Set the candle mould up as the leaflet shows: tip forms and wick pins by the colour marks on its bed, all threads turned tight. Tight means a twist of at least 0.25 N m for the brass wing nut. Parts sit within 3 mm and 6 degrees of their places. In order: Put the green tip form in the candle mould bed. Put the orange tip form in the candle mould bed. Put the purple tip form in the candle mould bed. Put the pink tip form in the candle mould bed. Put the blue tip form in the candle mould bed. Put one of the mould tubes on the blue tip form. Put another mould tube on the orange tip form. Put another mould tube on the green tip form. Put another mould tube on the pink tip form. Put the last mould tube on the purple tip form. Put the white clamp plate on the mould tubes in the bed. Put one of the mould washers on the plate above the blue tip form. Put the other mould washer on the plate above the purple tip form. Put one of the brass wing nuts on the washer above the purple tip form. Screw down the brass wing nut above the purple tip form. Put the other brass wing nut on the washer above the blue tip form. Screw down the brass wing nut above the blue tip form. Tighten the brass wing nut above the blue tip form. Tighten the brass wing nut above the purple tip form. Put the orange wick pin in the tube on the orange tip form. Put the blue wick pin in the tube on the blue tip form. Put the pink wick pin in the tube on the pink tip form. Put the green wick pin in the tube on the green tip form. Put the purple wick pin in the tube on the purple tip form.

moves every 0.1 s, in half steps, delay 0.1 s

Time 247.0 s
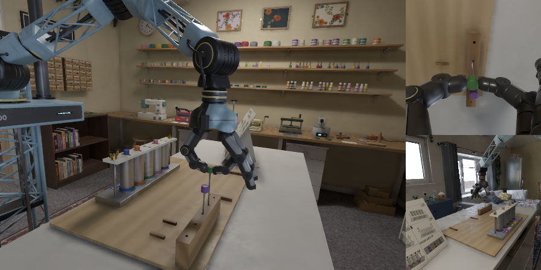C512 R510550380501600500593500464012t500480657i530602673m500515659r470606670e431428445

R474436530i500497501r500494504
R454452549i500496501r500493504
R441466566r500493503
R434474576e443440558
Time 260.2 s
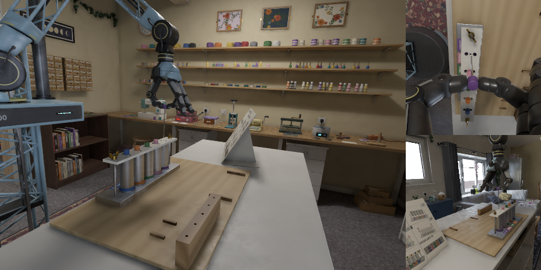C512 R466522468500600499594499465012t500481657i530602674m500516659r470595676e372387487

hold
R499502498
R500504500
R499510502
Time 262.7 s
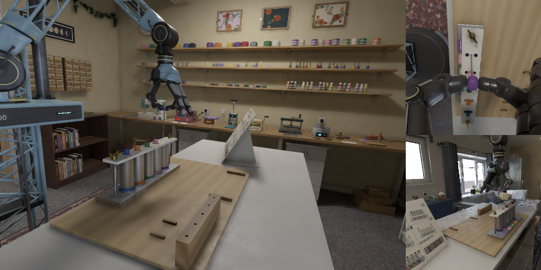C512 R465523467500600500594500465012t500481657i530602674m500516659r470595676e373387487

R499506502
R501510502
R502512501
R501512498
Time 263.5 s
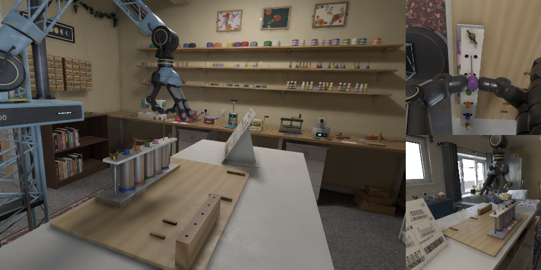C512 R465527467500600500594500465012t500481657i530602674m500516659r470595676e375388488

R498508501
hold
R500502500
hold
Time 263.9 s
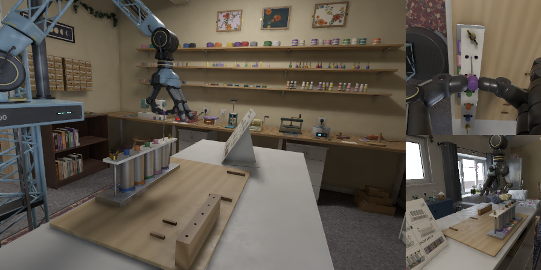C512 R465528467500600500594500465012t500481657i530602674m500516659r470595676e375388488

hold
hold
hold
hold
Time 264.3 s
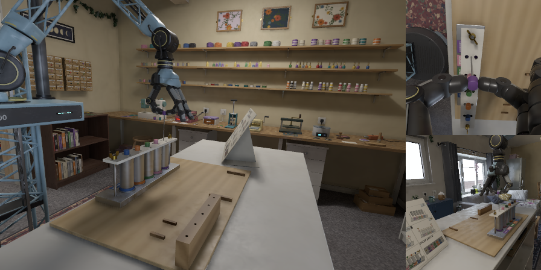C512 R465527467500600500594500465012t500481657i530602674m500516659r470595676e375388488

hold
hold
hold
hold
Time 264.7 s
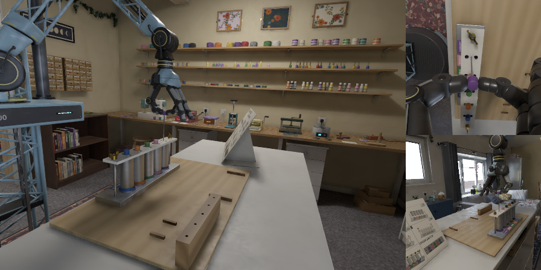C512 R465527467500600500594500465012t500481657i530602674m500516659r470595676e375388488

hold
hold
hold
R498522499
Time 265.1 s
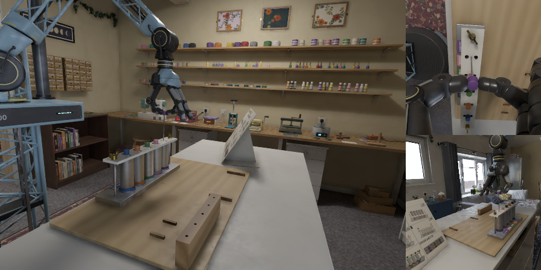C512 R465527467500600500594500465012t500481657i530602674m500516659r470595676e375388488

R498546501499500498500e518516516
R498574501499500496500e529526523
R495588503497500495500
R496590501
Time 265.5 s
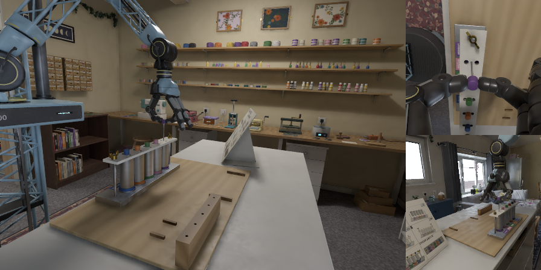C512 R465539468502600499594498465012t500481657i530602674m500516659r470595676e379392491

R498580499
R500560500
R501538498501500498500
R498518499
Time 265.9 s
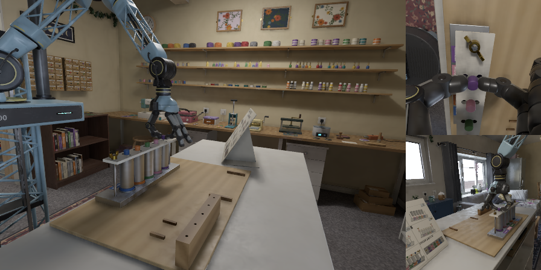C512 R464554468502600498594497465012t500481657i530602674m500516659r470595676e388398494

hold
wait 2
Rt500503499i500503498m500494498
R500502500t500500501i500501500m500499500
Rt500499500m500501500
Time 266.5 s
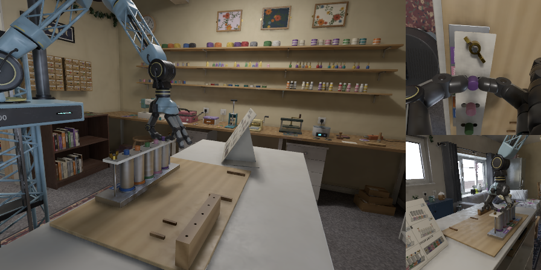C512 R464554468503600499594497465012t500481657i530602674m500516659r470595676e389399493

R498502499i500501499
Rt500499499
Rt500498500m500501500r500502499
Rt500494501i500506497m500505500r500507497
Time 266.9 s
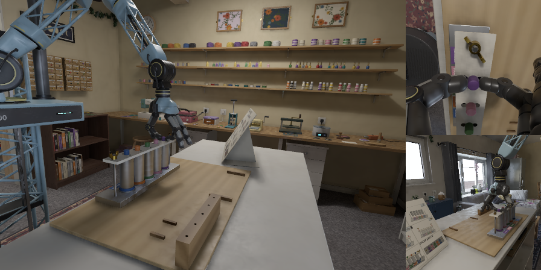C512 R464554468503600499594497465015t500480657i530601674m500518659r470595676e389399493

Rt500492501i500514491m500508500r500518490
Rt500491501i500517488r500520488
Rt500492502i500514490m500503501r500518488
R500500500t500495501i500510492r500512491
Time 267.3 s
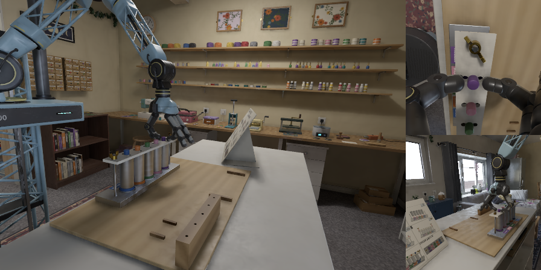C512 R464554468503600499594497465027t500473657i530614666m500524660r470610668e389399493

R500486500t500493501i500506495m500503500r500508494
R500468500t500491501i500504496m500506500r500505496
R500440500501500502500t500493502i500502498m500509501e464474494
R499422498t500493507i500502498m500511506r500501499e455470491
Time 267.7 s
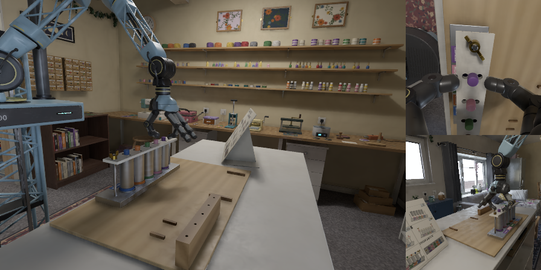C512 R464551468503600499594497465038t500466658i530623658m500528660r470624658e387397493

R501414498501500502500t500494508i500505496m500510509e452466486
R501416498501500502500e455468483
R501434498501500504500t500497503i500502498r500502498
R500456500
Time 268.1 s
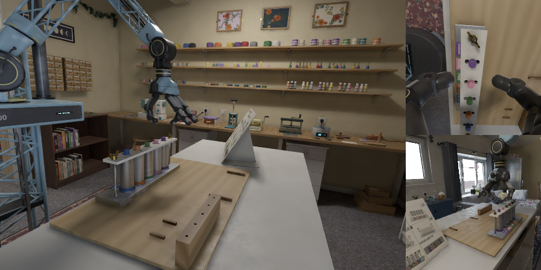C512 R464533468502600500594498465059t500458666i530625657m500540668r470623659e377390490

R502478501t500498501
Rt500501499
hold
hold
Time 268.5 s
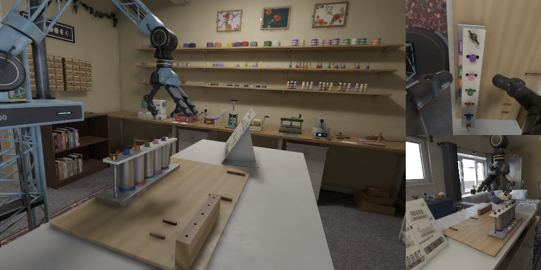C512 R464527468500600500594500465062t500456668i530625657m500541669r470623659e374388488

hold
R498502499
hold
hold
